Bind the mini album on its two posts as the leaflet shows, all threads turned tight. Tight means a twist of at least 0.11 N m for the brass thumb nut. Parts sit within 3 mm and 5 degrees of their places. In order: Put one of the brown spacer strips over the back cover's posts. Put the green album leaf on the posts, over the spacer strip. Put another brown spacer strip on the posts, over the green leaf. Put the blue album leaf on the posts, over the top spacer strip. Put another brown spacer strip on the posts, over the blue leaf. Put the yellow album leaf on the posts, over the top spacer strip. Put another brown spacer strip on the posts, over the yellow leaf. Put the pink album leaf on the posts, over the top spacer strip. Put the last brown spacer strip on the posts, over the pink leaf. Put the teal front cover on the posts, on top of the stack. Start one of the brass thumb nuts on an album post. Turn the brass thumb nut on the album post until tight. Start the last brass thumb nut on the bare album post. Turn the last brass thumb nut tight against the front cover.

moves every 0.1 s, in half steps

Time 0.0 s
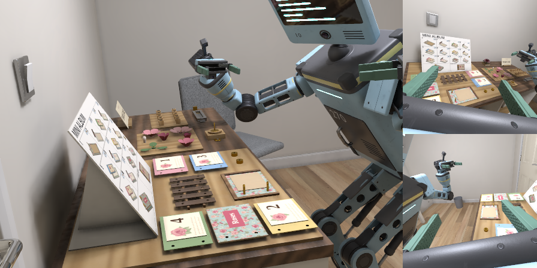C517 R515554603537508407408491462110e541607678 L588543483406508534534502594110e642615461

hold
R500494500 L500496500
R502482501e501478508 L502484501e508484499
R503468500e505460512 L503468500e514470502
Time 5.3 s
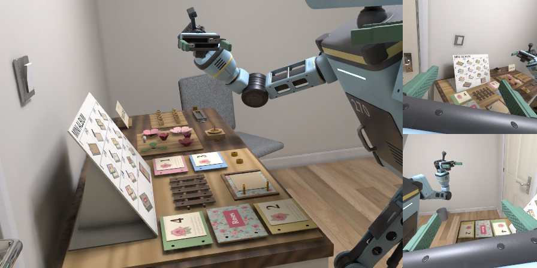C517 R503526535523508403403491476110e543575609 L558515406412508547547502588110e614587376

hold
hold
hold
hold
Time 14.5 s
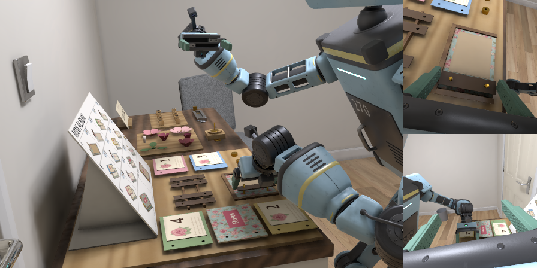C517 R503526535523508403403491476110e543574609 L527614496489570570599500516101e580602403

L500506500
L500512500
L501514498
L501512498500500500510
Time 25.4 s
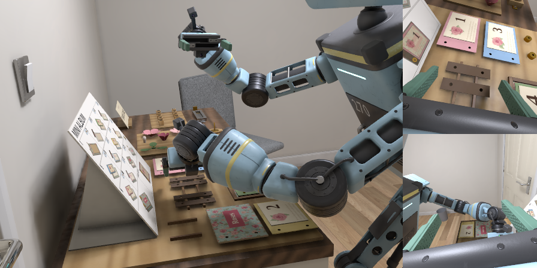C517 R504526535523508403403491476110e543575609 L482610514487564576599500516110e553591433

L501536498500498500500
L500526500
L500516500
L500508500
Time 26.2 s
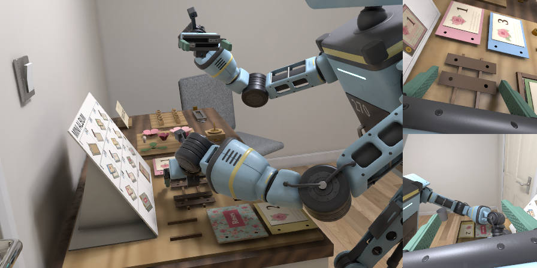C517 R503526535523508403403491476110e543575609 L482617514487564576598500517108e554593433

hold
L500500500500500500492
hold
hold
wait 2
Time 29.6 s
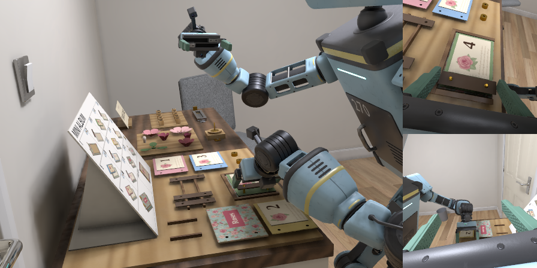C517 R503526535523508403403491476110e543575609 L528613496487565575599500517101e583603401

L500506500
hold
hold
hold
L500506500
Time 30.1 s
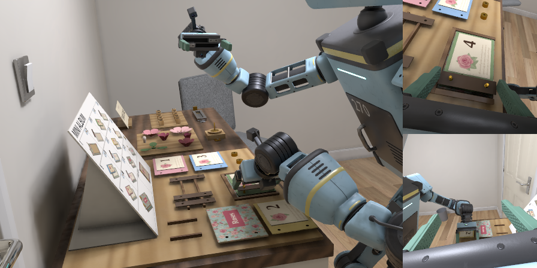C517 R503526535523508403403491476110e543575609 L528614496487565575599500517101e583604401

L500510500
L500512500
L500512500500500500510
hold
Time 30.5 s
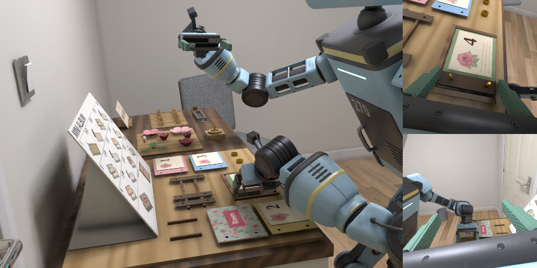C517 R503526535523508403403491476110e543575609 L528616496487565575599500517104e584604401

L500502500
hold
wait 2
L500488500
L497474503
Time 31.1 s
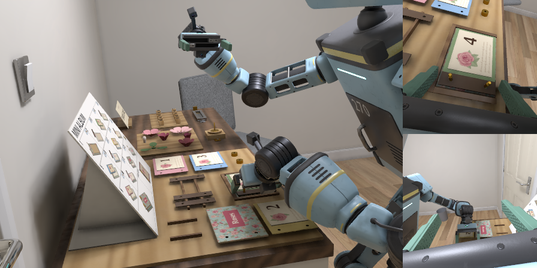C517 R503526535523508403403491476110e543575609 L528615496487564575599500517110e584604401

L491460514
L483456530503500500500
L468472557504500501500
L456492581504500501482
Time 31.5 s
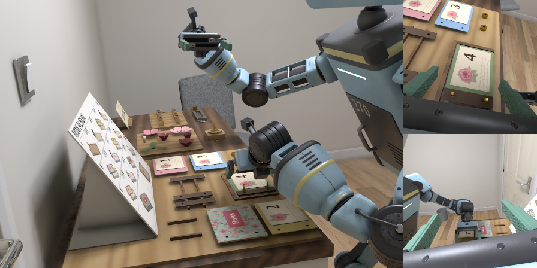C517 R504526535523508403403491476110e543575609 L524608503487563576599500517110e577603407

L452500592504500501500
L451500590504500501500
L451502590504500501500
L451502590504500501500
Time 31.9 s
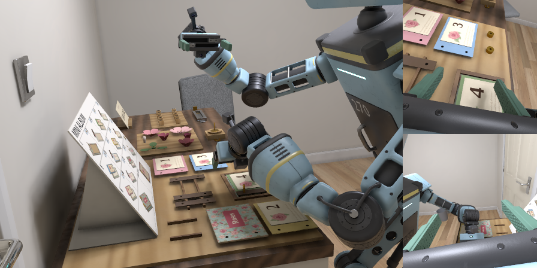C517 R503526535523508403403491476110e543575609 L513608522487560579599499517092e565603425

L451502590506500502500
L451500587
L454500584503500503500
L460502573503500503500
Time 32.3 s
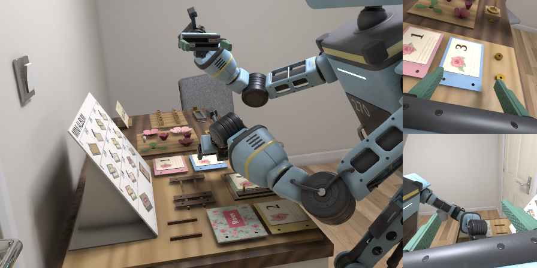C517 R503526535523508403403491476110e543574609 L502608542487558581599500516092e558600443

L468502557504498501500
L475500542
L485500521502500501500
L495500506
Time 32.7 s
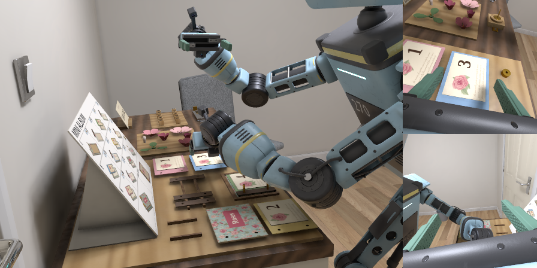C517 R503526535523508403403491476110e543575609 L497608551487556582599500516092e555596452

hold
hold
L501518496501498498500
L501532496504498498500
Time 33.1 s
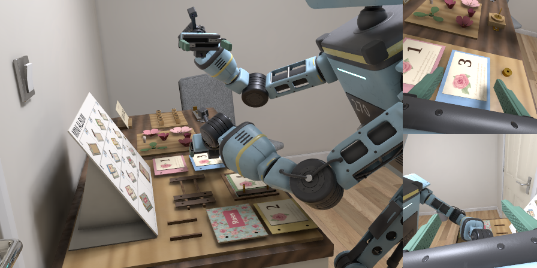C517 R504526535523508403403491476110e543575609 L497611551486555582599499517092e555597452

L501534496
L500526497
L500516500
L500508500
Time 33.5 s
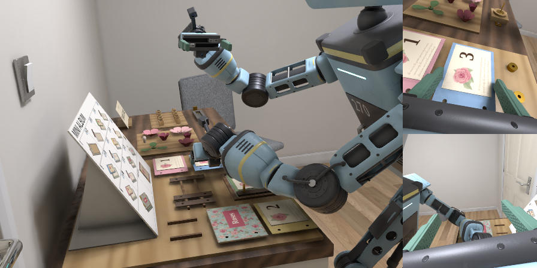C517 R503526535523508403403491476110e543575609 L497615551486554583599499517092e557600451

L500504500
hold
L500502500498500499492
hold
L500502500500500500492
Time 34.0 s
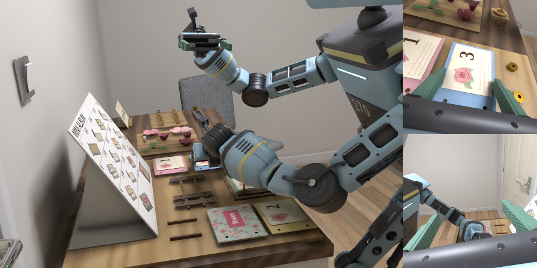C517 R504526535523508403403491476110e543575609 L497615550486555582599499517086e557600451

hold
hold
L500502500500500500492
hold
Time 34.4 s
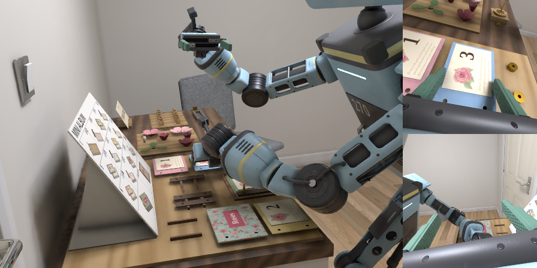C517 R504526535523508403403491476110e543575609 L497615550486554583599499517085e557600451

hold
L500490500
L501476498
L507460488
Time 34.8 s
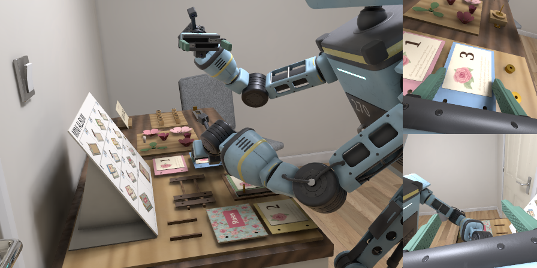C517 R503526535523508403403491476110e543575609 L497612550486555583599499517085e557599451

L517458473e501502474
L532472449e514516452
L545490428500500500500e528526429
L551498417e535528420
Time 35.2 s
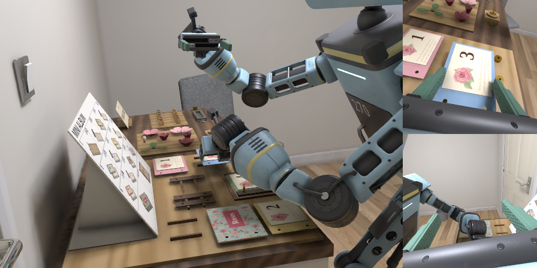C517 R503526535523508403403491476110e543575609 L505607537486555582598499518085e560602440

L552500416e540522421
L552500416498502499500e543516421
L554500417
L551500420500500500500
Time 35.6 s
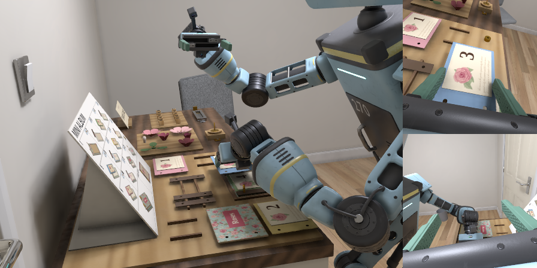C517 R503526535523508403403491476110e543575609 L517607519486556582599499517085e569606423

L547500425
L542500434
L535502446
L521510468
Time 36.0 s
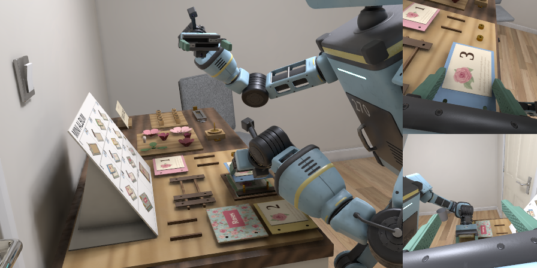C517 R504526535523508403403491476110e543575609 L525607506486556582599500517085e579606409

L509516486
L501512496499500502500
hold
L500502500
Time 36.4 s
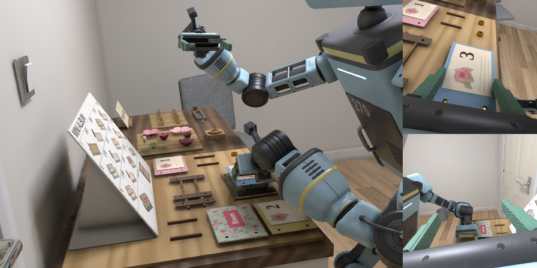C517 R503526535523508403403491476110e543575609 L526609505486556582599500517085e581607407

hold
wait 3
L500502500498500499500
L500506500
L500508500
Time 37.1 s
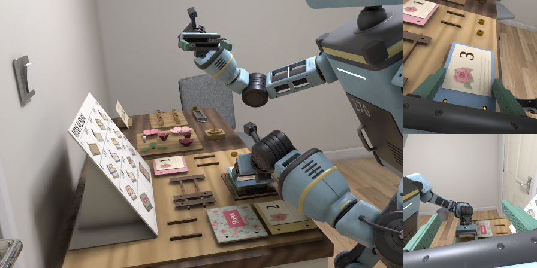C517 R503526535523508403403491476110e543574609 L526610505486557581599500517085e581607407

L500508500
L501508498
L501508498
L500508500
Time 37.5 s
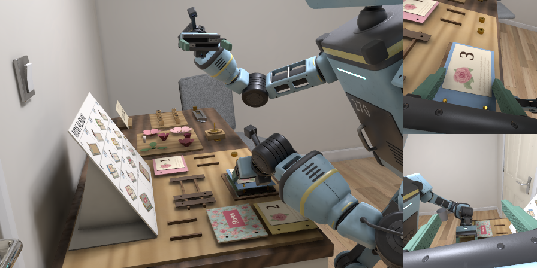C517 R503526535523508403403491476110e543575609 L526612505486557581599500517085e582607407

hold
hold
hold
L500504500
L500510500
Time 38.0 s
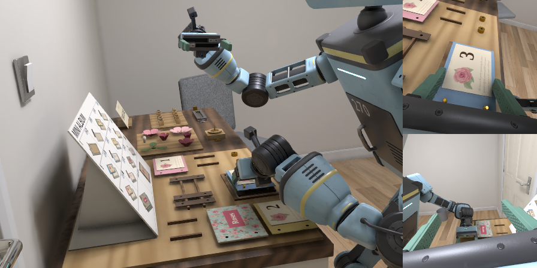C517 R503526535523508403403491476110e543574609 L526613505486557581599500517085e583607407

L500514500
L500512500500500500510
L500508500500500500507
hold
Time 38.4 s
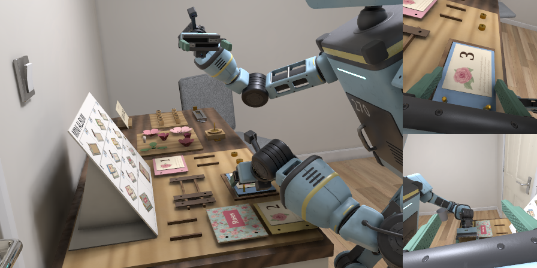C517 R503526535523508403403491476110e543574609 L526615505486557581599500517092e583608407

hold
hold
hold
L500488500
L499476502
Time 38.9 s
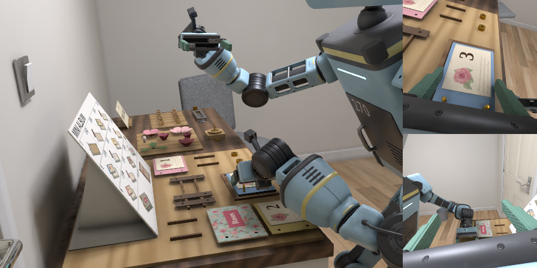C517 R503526535523508403403491476110e543575609 L526614505486557581599500517092e583608407

L485464506
L467462514497500500518
L443476525
L421494536496502499500
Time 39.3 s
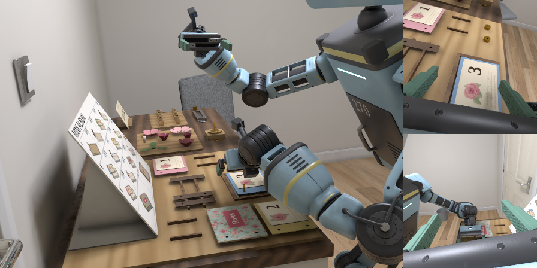C517 R504526535523508403403491476110e543574609 L517608509486558580599500517110e575605411

L411502538494502498500
L411502538494500501500
L411502538494500501500
L414502538494500501500
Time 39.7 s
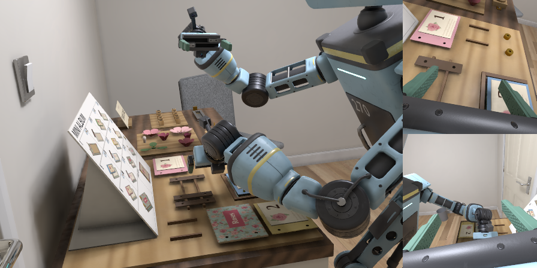C517 R504526535523508403403491476110e543574609 L497608517488561578599499516110e561599425

L421502533494500501500
L429502529494498501500
L444502524496498499500
L457502517497500500500
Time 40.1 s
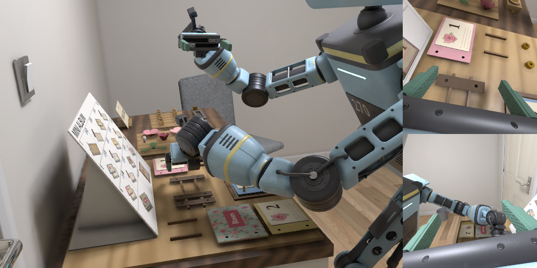C517 R503526535523508403403491476110e543574609 L483609523489564576599499516110e551590438

L478502508
L493500502
L498500499
hold
L500502500
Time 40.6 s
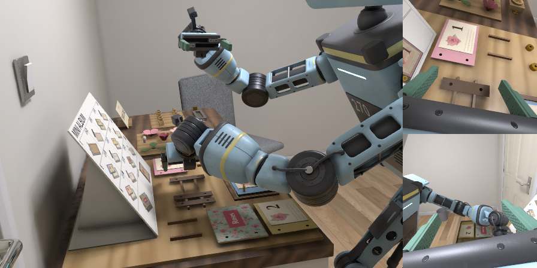C517 R503526535523508403403491476110e543575609 L481609524488564576599500516110e550588440

L498516499500498500500
L498532499
L500534497500498500500
L500524500
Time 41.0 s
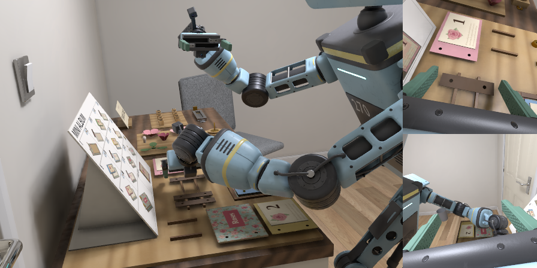C517 R503526535523508403403491476110e543575609 L481615524487564576599500517110e551591441

L500514500
L502510501
hold
hold
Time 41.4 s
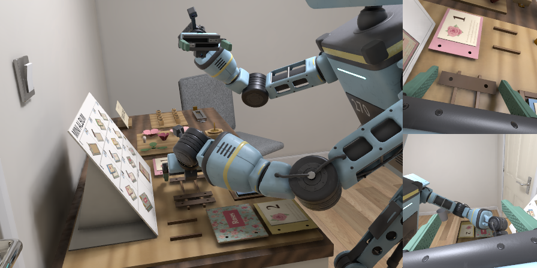C517 R503526535523508403403491476110e543575609 L481616524487564576599500517110e552591441

L500500500500500500492
hold
L500500500500500500492
L500500500500500500492
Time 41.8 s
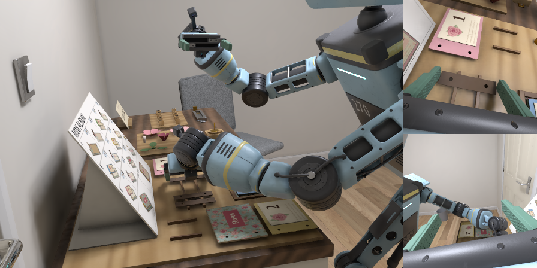C517 R503526535523508403403491476110e543575609 L481616524487564576599500517102e552591441

hold
hold
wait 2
L500486500
L501472498
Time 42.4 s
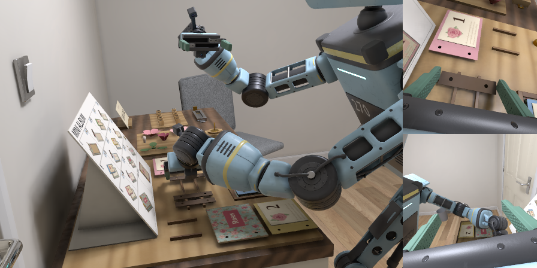C517 R503526535523508403403491476110e543575609 L481614524487564576599500517101e551591441

L515460492
L533458483e510510469
L558474468
L581494456
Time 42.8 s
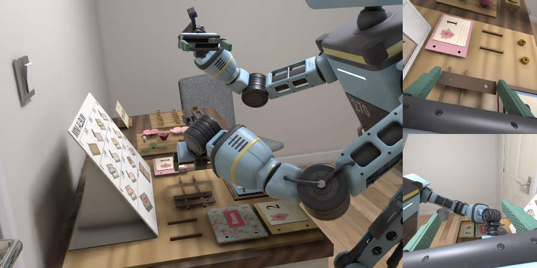C517 R503526535523508403403491476110e543575609 L490608518486564575598500518101e554593433

L592504452
L595506452
L594506453
L590504455
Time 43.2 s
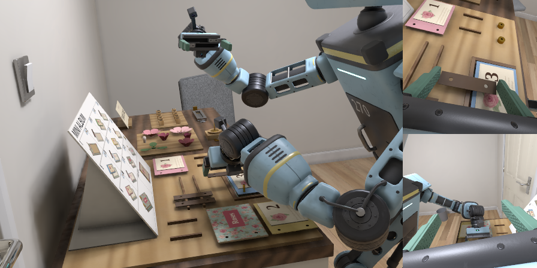C517 R503526535523508403403491476110e543575609 L511609508486564575598501517101e566600417

L580502457
L568502463
L550504474
L533504483
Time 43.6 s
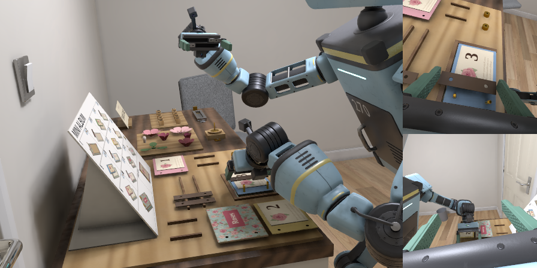C517 R504526535523508403403491476110e543575609 L524609501487565575599500517101e576602406

L518502491
hold
hold
hold
L503500490
